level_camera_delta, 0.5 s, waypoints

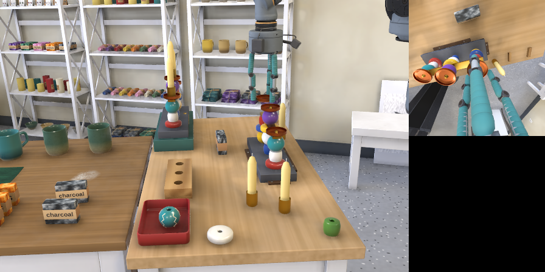R 176 338 1255, 0 100 -1, -51 1 86, 55. Base. Camera 519, -1 35 94, 100 3 0

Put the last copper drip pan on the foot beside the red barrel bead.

R502526504501500500498 B500501500
